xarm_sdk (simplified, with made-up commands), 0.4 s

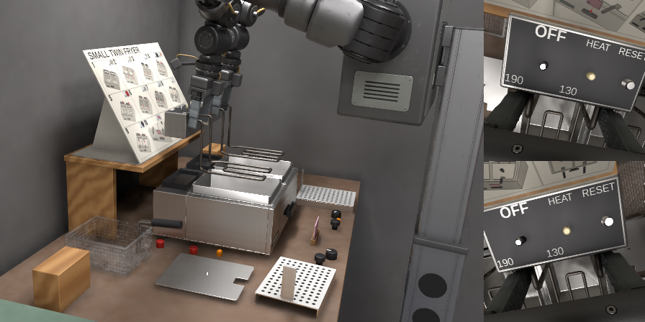R 538 -91 1092, 14 2 -99, 15 -99 0, 76. L 511 87 1092, 14 2 -99, 14 -99 0, 76. Base. Camera -103 1234 1378, 37 -88 -29, -91 -41 6
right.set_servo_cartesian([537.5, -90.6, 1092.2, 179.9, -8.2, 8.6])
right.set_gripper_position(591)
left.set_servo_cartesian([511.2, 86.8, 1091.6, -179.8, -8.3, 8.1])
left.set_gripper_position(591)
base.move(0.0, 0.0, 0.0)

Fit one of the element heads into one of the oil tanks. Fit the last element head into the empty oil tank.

right.set_servo_cartesian([536.5, -87.8, 1078.9, 179.8, -8.8, 8.5])
right.set_gripper_position(515)
left.set_servo_cartesian([510.4, 83.2, 1077.4, -179.9, -8.8, 8.4])
left.set_gripper_position(514)
base.move(-0.1, 0.0, 0.0)
